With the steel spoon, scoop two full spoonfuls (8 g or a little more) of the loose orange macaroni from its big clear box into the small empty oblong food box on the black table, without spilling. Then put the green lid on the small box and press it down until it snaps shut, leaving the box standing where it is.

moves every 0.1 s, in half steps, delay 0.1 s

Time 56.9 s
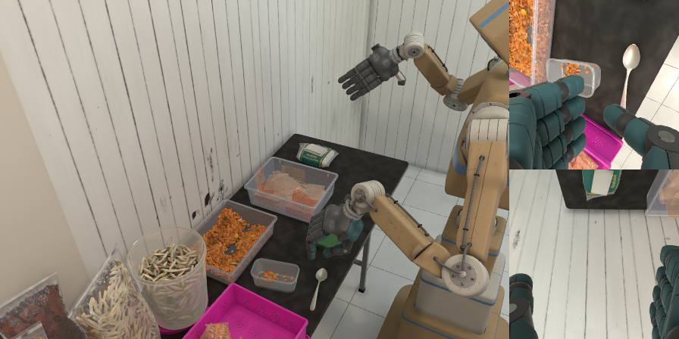C536 R593711693435564540448500415156t500404681i543593684m514593684r486593684l457593684e694728675 L537772514455588511586547479023t500526680i543477683m514477683r486477683l457477683e616729442

L509504519498504496500t500514500i500486500m500486500r500486500l500486500
L510508527498506494500t500518500i500483500m500483500r500483500l500483500
L512512533496506492500t500520500i500482500m500482500r500482500l500482500
L512514537495506490500t500521500i500482500m500482500r500482500l500482500
L514516539495506490500t500521500i500481500m500481500r500481500l500481500
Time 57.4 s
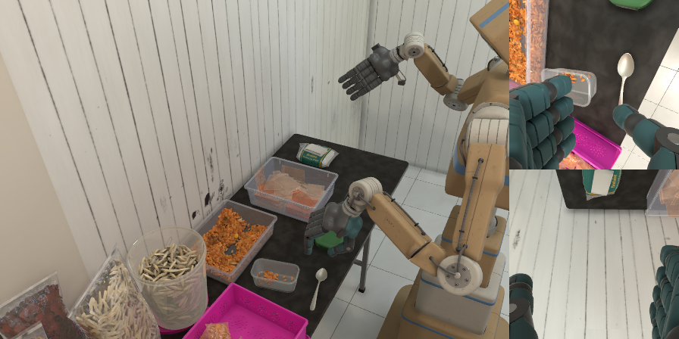C536 R593711693435564540448500415156t500404681i543593684m514593684r486593684l457593684e694728675 L539775520459591511587542475056t500541681i543459684m514459684r486459684l457459684e617738452

L514516539496506492500t500521500i500481500m500481500r500481500l500481500
L514514541496508492500t500519500i500484500m500484500r500484500l500484500
L514514541497508490500t500513499
L514516539497506490500
L514516539495506490500
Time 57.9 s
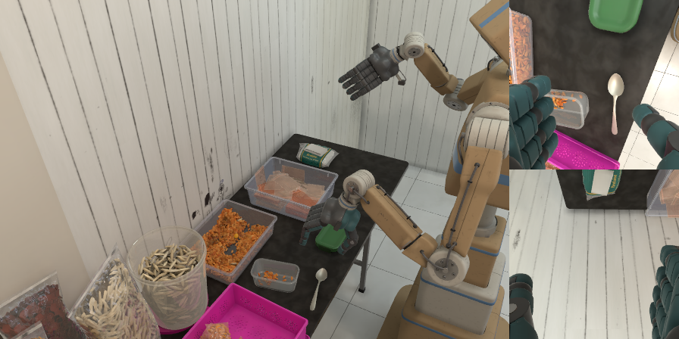C536 R594711693435564540448500415156t500404681i543593684m514593684r486593684l457593684e694728675 L543780531468594510588534468106t500566681i543435684m514435684r486435684l457435684e619749472

L514514539496508492500
L514514539496508492500
L512516539497506490500
L512516537497506490500
L512516537496508492500
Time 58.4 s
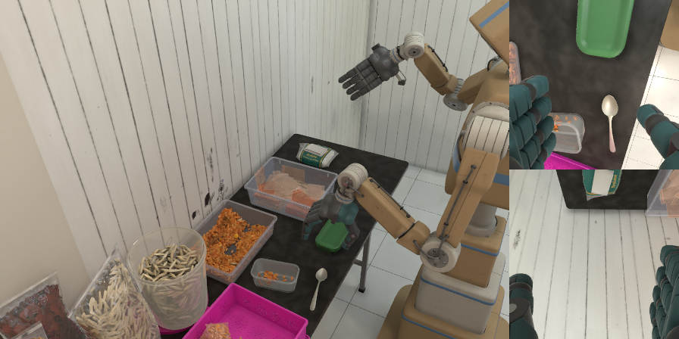C536 R594711693435564540448500415156t500404681i543593684m514593684r486593684l457593684e694728675 L546786542477597508589524461111t500570680i543433684m514433684r486433684l457433684e620755490

L514516539496508492500
L514514539497506490500
L514516537497506490500
L512516537498506492500
L512516539498508492500
